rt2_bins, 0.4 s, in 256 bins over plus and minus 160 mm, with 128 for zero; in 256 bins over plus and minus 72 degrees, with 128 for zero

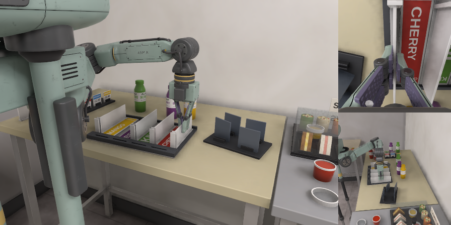R 560 -172 905, 0 0 -100, -5 100 0, 3. Base. Camera -177 -479 1241, 84 41 -34, 44 -90 1

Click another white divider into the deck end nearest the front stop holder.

0 127 128 129 128 128 128 217 128 128 128
